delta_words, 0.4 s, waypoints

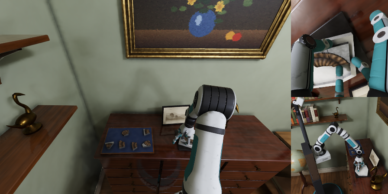R 293 767 565, 0 100 0, -1 0 100, 57, tips 0 -36 146, 89 -29 145, 21 30 147, -22 30 147, -96 -31 142. Base. Camera 813, 0 56 83, 100 0 0

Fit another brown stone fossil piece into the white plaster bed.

R left 15 up 33 near 1 cw 2 close 1t500499500i521493487m501499500r501499500l483495487 B500500500
